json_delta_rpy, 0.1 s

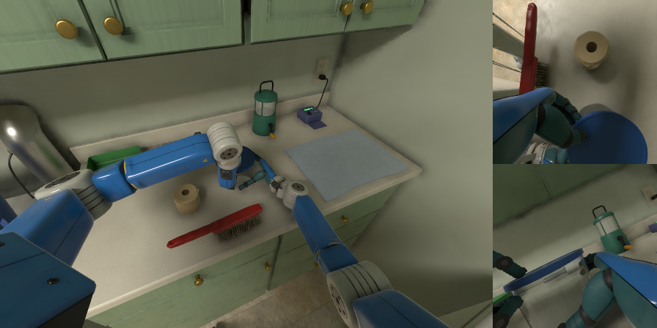R 674 132 37, -1 97 -26, 96 7 26, 96, tips 16 -29 114, 21 120 115, 4 108 124. L 601 148 99, 82 -1 -58, 58 -1 82, 20, tips 16 -32 124, 21 -67 125, 5 -67 125. Base. Camera 135 16 589, 71 13 -69, 18 -98 0

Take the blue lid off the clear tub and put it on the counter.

{"right": {"grip": 0.89, "thumb": {"thumb_x": 1.0, "thumb_y": 12.5, "thumb_z": 2.7}, "index": {"index_x": -0.1, "index_y": -9.3, "index_z": 1.1}, "middle": {"middle_x": 0.0, "middle_y": -6.0, "middle_z": 0.1}}, "left": {"grip": 0.04, "thumb": {"thumb_x": 0.0, "thumb_y": -1.9, "thumb_z": -0.5}, "index": {"index_x": 0.0, "index_y": 2.7, "index_z": -0.5}, "middle": {"middle_x": 0.0, "middle_y": 1.2, "middle_z": 0.0}}}
